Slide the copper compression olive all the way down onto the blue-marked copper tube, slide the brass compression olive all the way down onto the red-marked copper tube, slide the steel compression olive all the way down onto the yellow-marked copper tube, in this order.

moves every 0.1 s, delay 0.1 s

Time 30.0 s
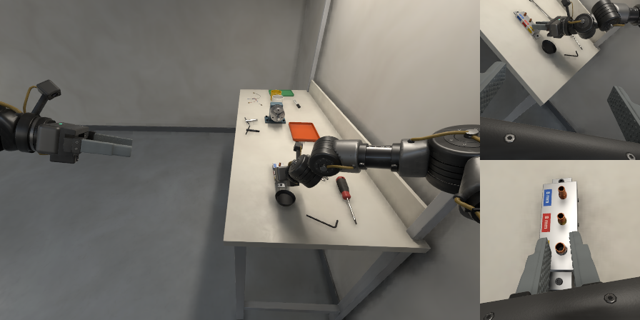C537 R545626392489569572599500515021e604550316 L446556334586540531547463420110e354566273

R500478500
R501469501500500500540
R502462503500500500540e501474497
R502461504500500500540e501474496
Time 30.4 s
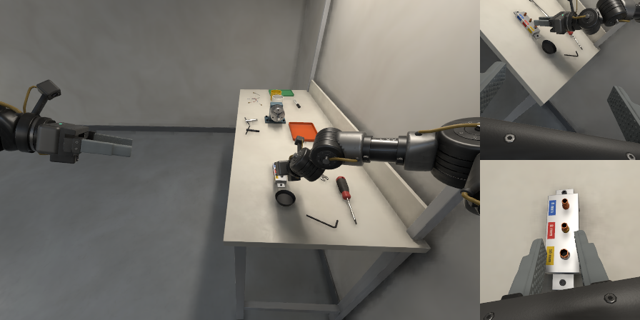C537 R545618392489568572599500515038e604545315 L446556334586540531547463420110e354566273

R502465505500500500539e499477497
R502472504500500500533
R502481503
R502488502
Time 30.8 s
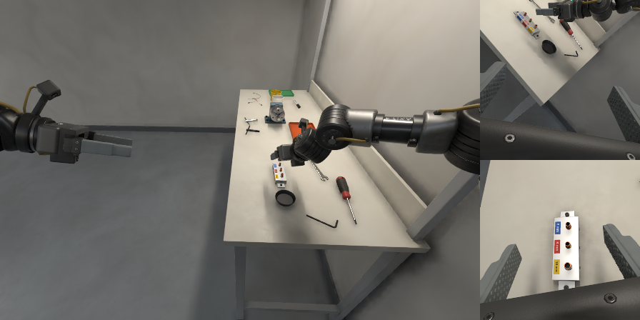C537 R545604393489568572599500515096e605536314 L446556334586540531547463420110e354566273

hold
R500498501
hold
hold
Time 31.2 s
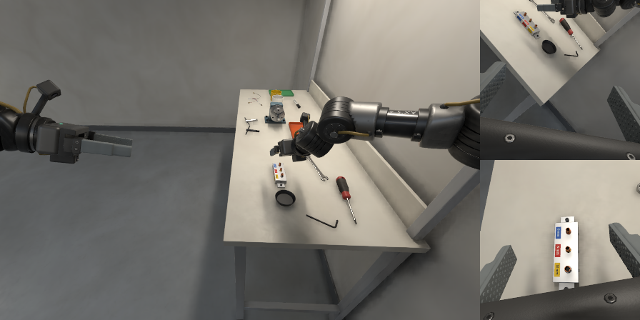C537 R546601394489568572599500515100e605535313 L446556334586540531547463420110e354566273

hold
hold
hold
hold
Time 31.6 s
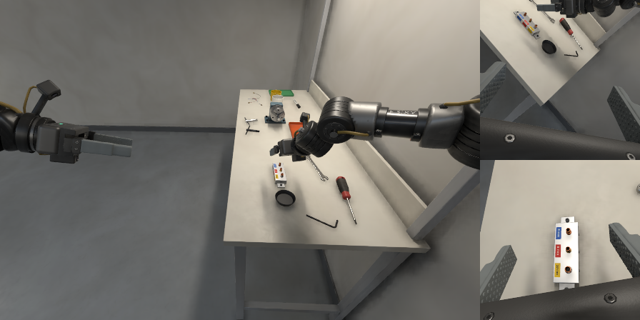C537 R546601394489568572599500515100e605535313 L446556334586540531547463420110e354566273

hold
hold
hold
hold
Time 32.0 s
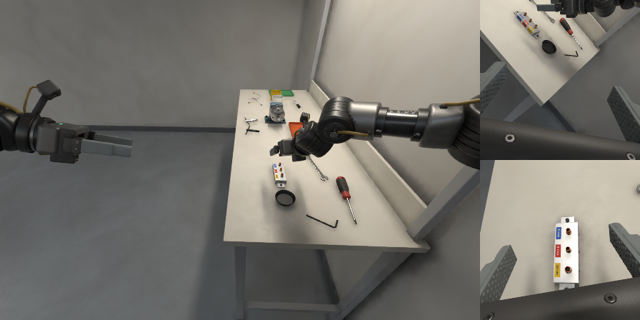C537 R546601394489568572599500515100e605535313 L446556334586540531547463420110e354566273

done
